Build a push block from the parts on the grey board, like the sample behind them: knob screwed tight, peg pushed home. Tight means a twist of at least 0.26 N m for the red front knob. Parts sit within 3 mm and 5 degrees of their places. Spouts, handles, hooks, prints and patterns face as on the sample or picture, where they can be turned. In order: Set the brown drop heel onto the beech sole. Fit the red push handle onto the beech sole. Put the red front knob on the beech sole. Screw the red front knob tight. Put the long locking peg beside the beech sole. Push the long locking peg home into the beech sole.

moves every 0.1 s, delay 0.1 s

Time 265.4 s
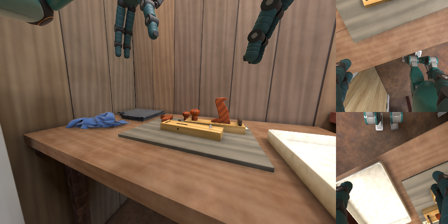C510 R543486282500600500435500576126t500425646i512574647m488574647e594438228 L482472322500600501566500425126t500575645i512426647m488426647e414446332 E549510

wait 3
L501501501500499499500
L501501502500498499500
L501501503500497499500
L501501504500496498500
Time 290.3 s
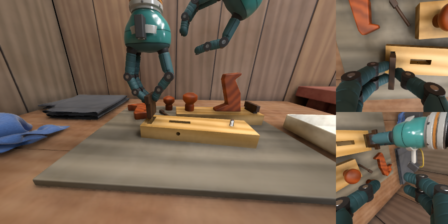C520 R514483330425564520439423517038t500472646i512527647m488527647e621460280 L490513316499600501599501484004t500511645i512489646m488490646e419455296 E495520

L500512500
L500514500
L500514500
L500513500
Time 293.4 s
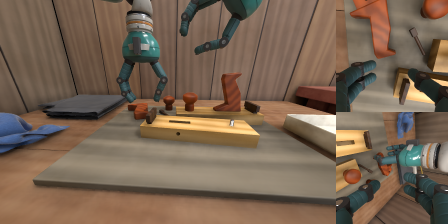C520 R514483330425564520439423517038t500472646i512527647m488527647e621460280 L482517333499600501600501500052t500535645i512466647m488466647e417459296 E495520

L489504523501494499500
L494502512
hold
hold
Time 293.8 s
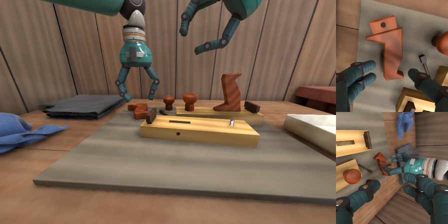C520 R514483330425564520439423517038t500472646i512527647m488527647e621460280 L476519343500600501600500510052t500535645i512466647m488466647e418461296 E495520

hold
L500508500500500501500
L500516500e502504501
L501520500
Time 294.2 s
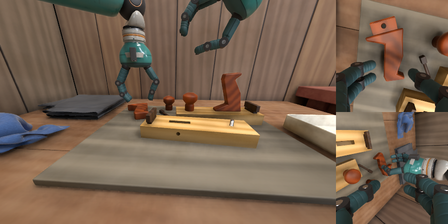C520 R514483330425564520439423517038t500472646i512527647m488527647e621460280 L476521343499600501600500510052t500535645i512466647m488466647e418462296 E495520

L501518500
L500517500
L500514500
L500509500
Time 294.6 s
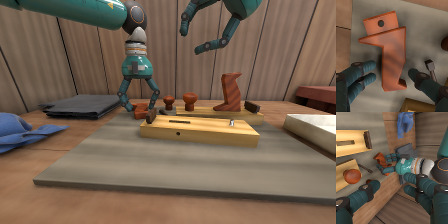C520 R514483330425564520439423517038t500472646i512527647m488527647e621460280 L477528343499600501600501510052t500535645i512466647m488466647e419464296 E495520

hold
hold
Lt500496500i500504500m500504500
Lt500495500i500505500m500505500
Li500505500m500505500
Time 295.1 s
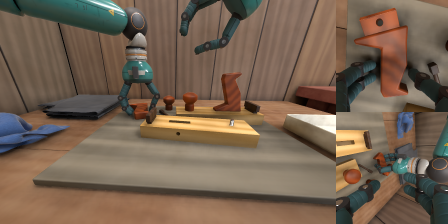C520 R514483330425564520439423517038t500472646i512527647m488527647e621460280 L477530343499600501600501510051t500535645i512466647m488466647e419466297 E495520

Lt500495500i500505500m500505500
Lt500495500i500505500m500505500
Lt500495500i500505500m500505500
Lt500495500i500505500m500505500
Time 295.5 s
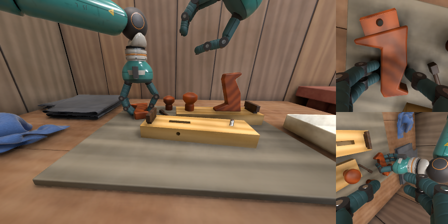C520 R514483330425564520439423517038t500472646i512527647m488527647e621460280 L477530343499600501600501510039t500528645i512472647m488473647e419466297 E495520

Lt500495500i500505500m500505500
Lt500501500i500502500m500501500
Lt500488496i500509497m500509497
Lt500476490i500518493m500518493
Lt500467484i500525490m500525490
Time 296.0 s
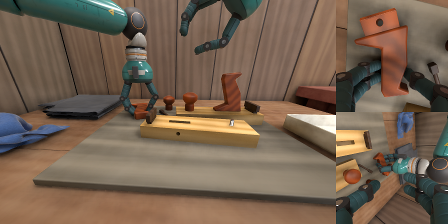C520 R514483330425564520439423517038t500472646i512527647m488527647e621460280 L477530343499600501600501510032t500526646i512476647m488476647e419465297 E495520

hold
hold
R492502495 L500490500i500525490
R483504490499500500500 L501480499499498499500
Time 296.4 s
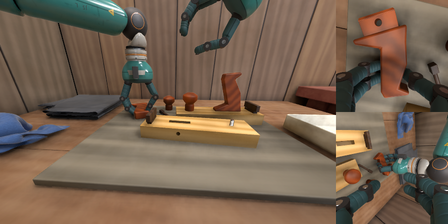C520 R514483330425564520439423517038t500472646i512527647m488527647e621460281 L477530343499600501600501510029t500523644i512477646m488477646e419465297 E495520

R479505487 L502475498498494496500
R481505488499499499500 L504477496497490493500
R488503493 L506480494496488491500
L506483493495486490500
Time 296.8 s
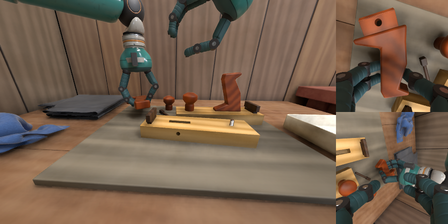C520 R507485325426564518438424518038t500472646i512527647m488527647e618461284 L478521342505600499598495518029t500523644i512477646m488477646e417462296 E495520

L506485493495485490500
R500500500 L506485493494486490500
L507486493493486490500
L506486494493486490500
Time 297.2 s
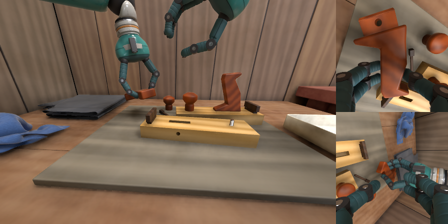C520 R506485325426565518438424518038t500472646i512527647m488527647e617461285 L481514339522597493589482541029t500523644i512477646m488477646e411462294 E495520

L506485494493486490500
L506485493492486491500
L506486493491486491500
L507486493491487491500
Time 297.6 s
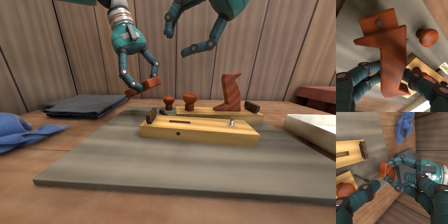C520 R506485325426565518438424518038t500472646i512527647m488527647e617461285 L484508336536593489578477559029t500523644i512477646m488477646e408462292 E495520

L507486494491487491500
L506485494490487491500
L506486493490488491500
L506487493490488492500
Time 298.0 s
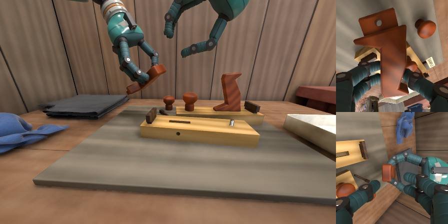C520 R506485325426565518438424518038t500472646i512527647m488527647e617461285 L487502333551585486561477576029t500523644i512477646m488477646e404463291 E495520

L505489495492490493500
L503492496494493495500
L502495498497497497500
hold
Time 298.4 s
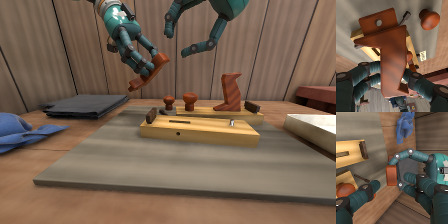C520 R506485325426565518438424518038t500472646i512527647m488527647e617461285 L490496331562577484546481587029t500523644i512477646m488477646e401465289 E495520

hold
hold
R493505501
R487510502500500499500
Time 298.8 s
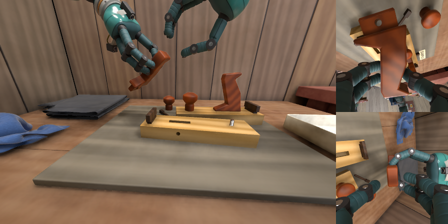C520 R505486325426565518438424518038t500472646i512527647m488527647e616462286 L490496331562577484546481587029t500523644i512477646m488477646e401465289 E495520

R485511503
R486510503
R488510503
R490509503
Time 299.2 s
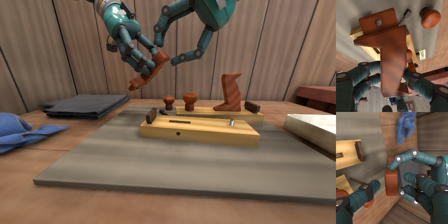C520 R499490326426565517437424518038t500472646i512527647m488527647e613464290 L490496331562577484546481587029t500523644i512477646m488477646e401465289 E495520

R494506502500499500500e495500504
hold
hold
Rt500505500i500495500m500495500
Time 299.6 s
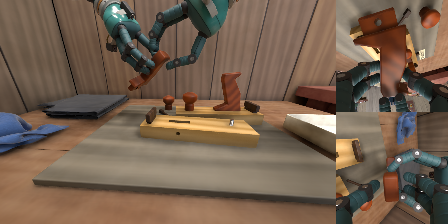C520 R497492327426565517437424517038t500472646i512527647m488527647e611465292 L490496331562577484546481587029t500523644i512477646m488477646e401465289 E495520

Rt500506500
Rt500506500i500495500m500494500
Rt500506500i500495500m500494500
Rt500506500i500495500m500494500
